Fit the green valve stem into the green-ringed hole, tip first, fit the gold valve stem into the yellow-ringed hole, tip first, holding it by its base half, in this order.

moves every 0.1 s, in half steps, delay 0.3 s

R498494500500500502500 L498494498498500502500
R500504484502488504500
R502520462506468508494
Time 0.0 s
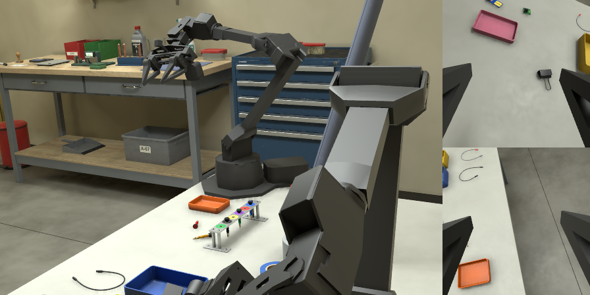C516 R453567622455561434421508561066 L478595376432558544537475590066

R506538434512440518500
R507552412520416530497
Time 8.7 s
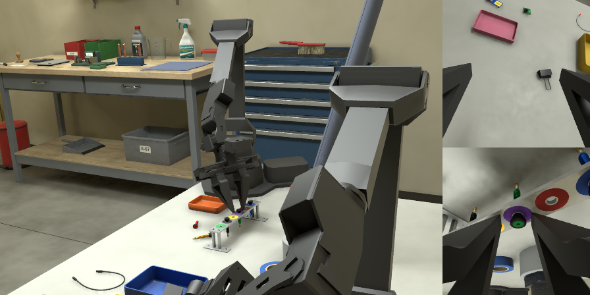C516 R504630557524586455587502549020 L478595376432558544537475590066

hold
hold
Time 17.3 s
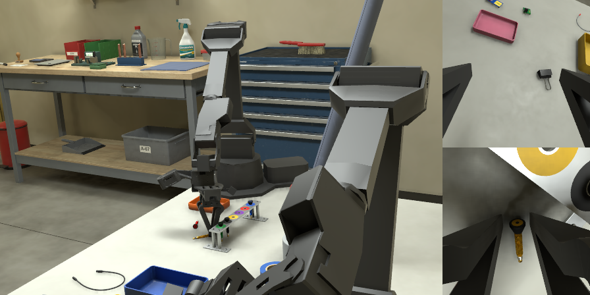C516 R487641551499597477518478404020 L478595376432558544537475590066

hold
hold
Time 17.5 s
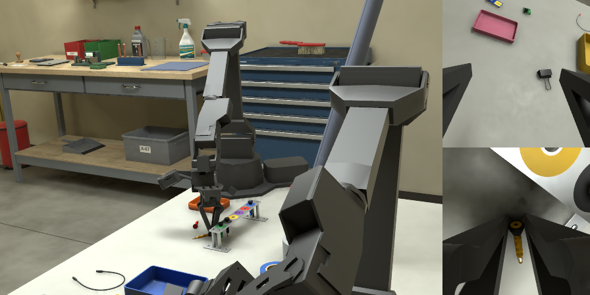C516 R488642551499598478518478404011 L478595376432558544537475590066

R500468492496500500500
R498438490494502500500
R496414500496510488500
R494404510500522470500
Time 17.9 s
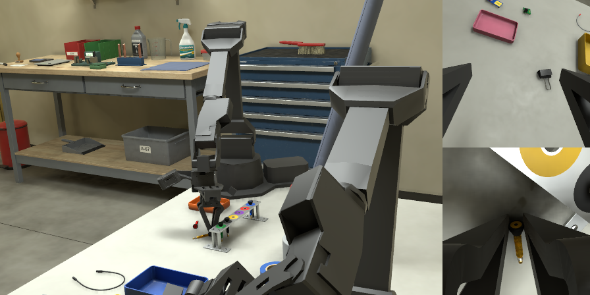C516 R487642551499598478518479404010 L478595376432558544537475590066

R492420524508532446500
R494436530513540426500
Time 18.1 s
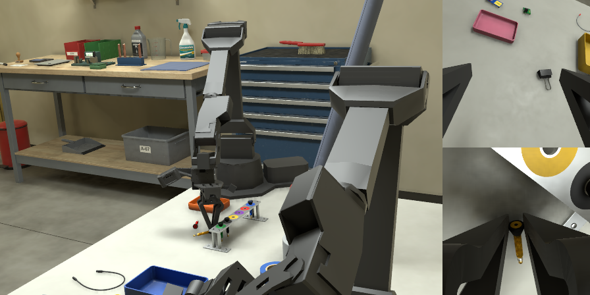C516 R488639552499598479518479404010 L478595376432558544537475590066

R498442524511542412500
R500444518505540406500
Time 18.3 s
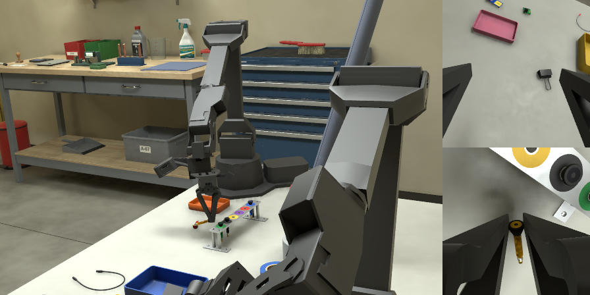C516 R488633554507598481510480403010 L478595376432558544537475590066

R498444510497538404500
R494442506489536404500
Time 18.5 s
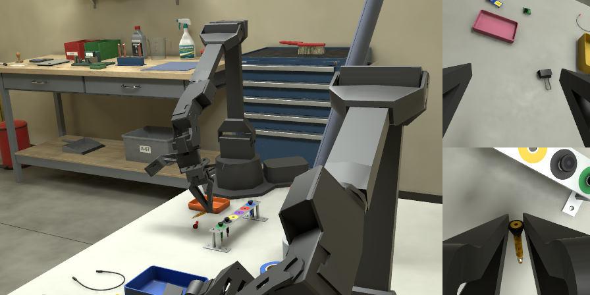C516 R487629557525595484496485401010 L478595376432558544537475590066

R490440502483534406500
R486440500477532412500
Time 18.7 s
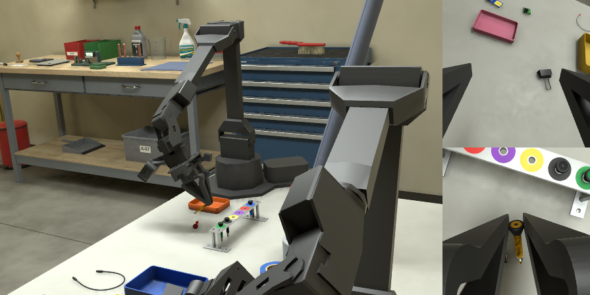C516 R487625560548586483481491402010 L478595376432558544537475590066

R486454498480524436500
R488476498486516462500
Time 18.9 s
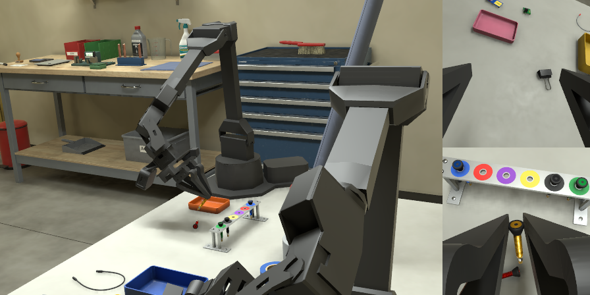C516 R487621561571565473467497406010 L478595376432558544537475590066

hold
hold
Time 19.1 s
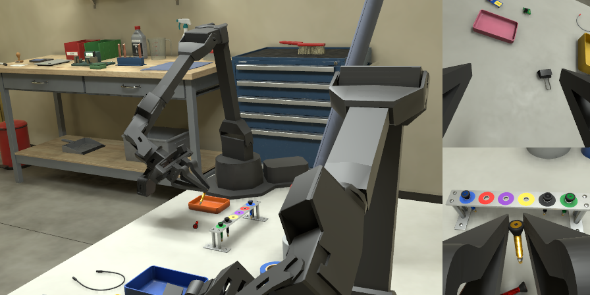C516 R486617561579551465461498408010 L478595376432558544537475590066

hold
hold
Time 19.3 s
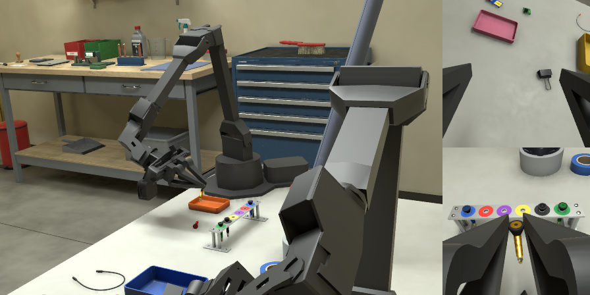C516 R485616561582542460457499410010 L478595376432558544537475590066

R520494488496502500500
R540492478
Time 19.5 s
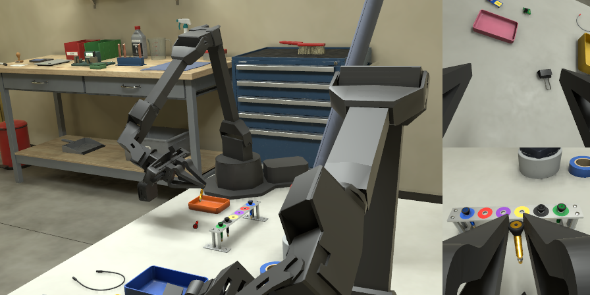C516 R485616561582541460456499410010 L478595376432558544537475590066

R562494464496500502500
R572490456
R574490453496500502500
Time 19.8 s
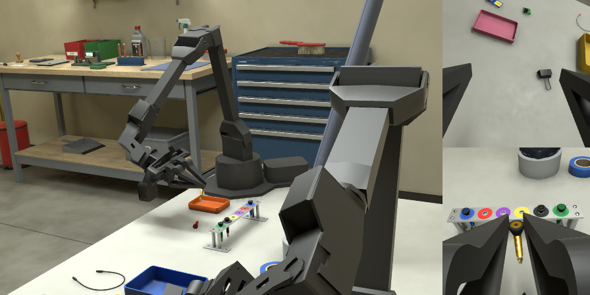C516 R485616561582540459456500410010 L478595376432558544537475590066

R570492458
R556500466496502500500
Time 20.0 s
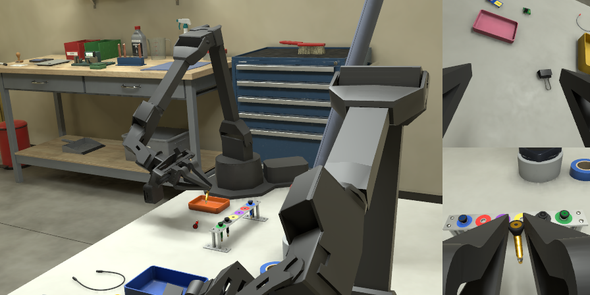C516 R490616558582540459456500410010 L478595376432558544537475590066

R540510476
R522514484498502500500
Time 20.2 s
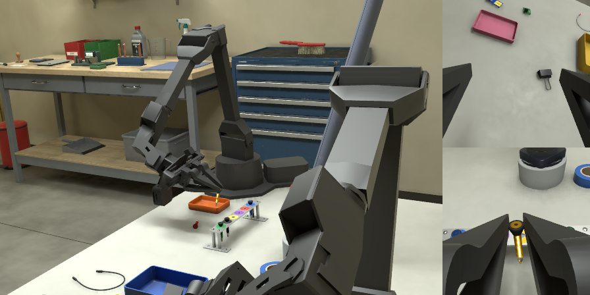C516 R496617555582540460456500410010 L478595376432558544537475590066

R510518492
R504514496500502498500
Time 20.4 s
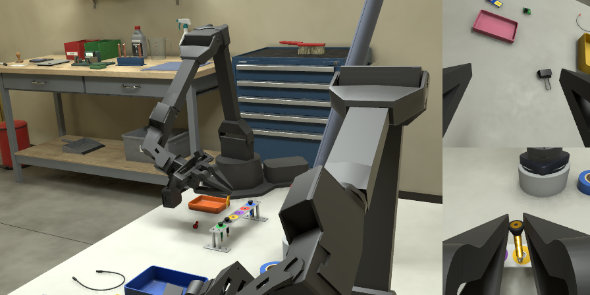C516 R501617552583540460456500410010 L478595376432558544537475590066

hold
hold
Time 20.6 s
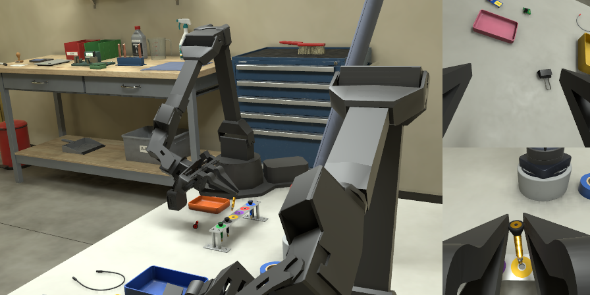C516 R503618550582540459456499410010 L478595376432558544537475590066

hold
R496500496
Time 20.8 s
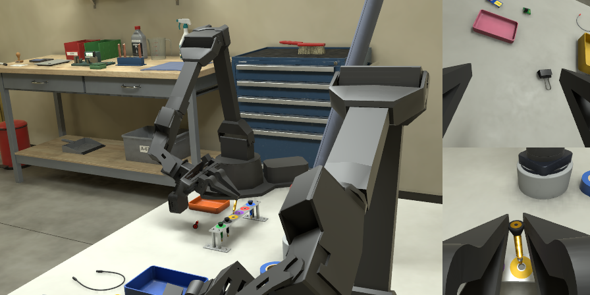C516 R504620550582540459456499410010 L478595376432558544537475590066

R494504494498502500500
R496506496
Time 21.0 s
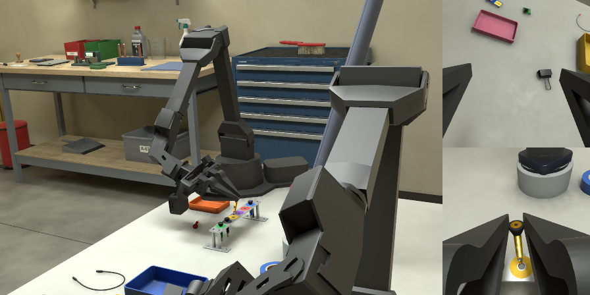C516 R504620550582539459456499410010 L478595376432558544537475590066

R498508496
R496510498
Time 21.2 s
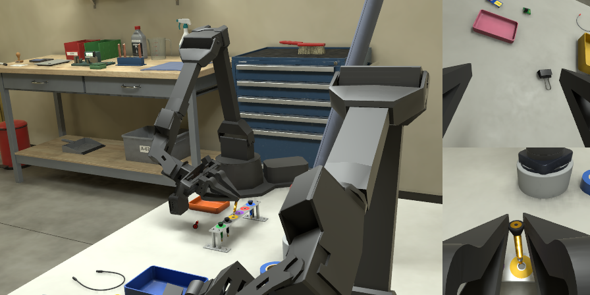C516 R504620550583539459456500410010 L478595376432558544537475590066

R496512500500502500500
hold
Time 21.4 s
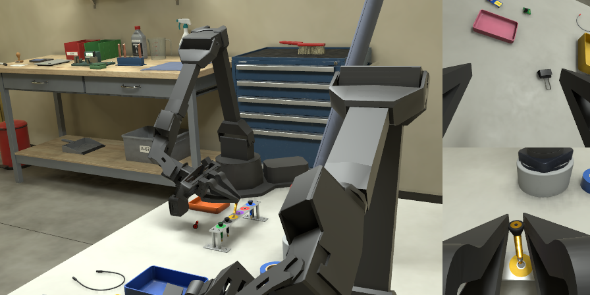C516 R504621550583539459456499410010 L478595376432558544537475590066

R496504500
hold
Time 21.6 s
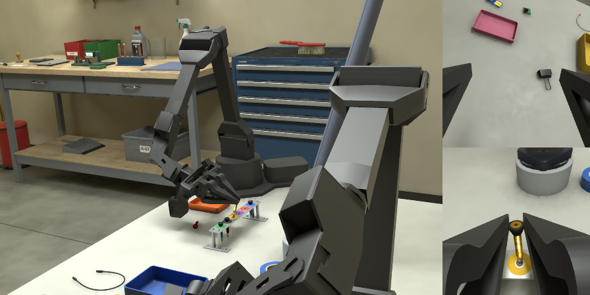C516 R503622550582539459456499410010 L478595376432558544537475590066

hold
R494492496500500510500
